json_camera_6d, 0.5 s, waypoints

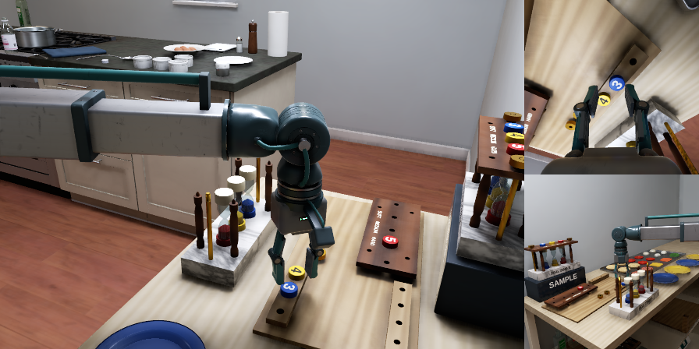R 52 150 683, -1 90 43, -95 12 -27, 42. Base. Camera 488, 1 -90 -43
{"arm": {"position": [0.052, 0.150, 0.683], "rotation": [0.298, 0.415, -0.860, -0.955, 0.120, -0.273], "gripper": 0.042}, "base": [0.000, 0.000, 0.000]}

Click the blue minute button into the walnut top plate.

{"arm": {"position": [0.042, 0.160, 0.682], "rotation": [0.297, 0.413, -0.861, -0.955, 0.118, -0.273], "gripper": 0.042}, "base": [-0.001, 0.000, 0.000]}
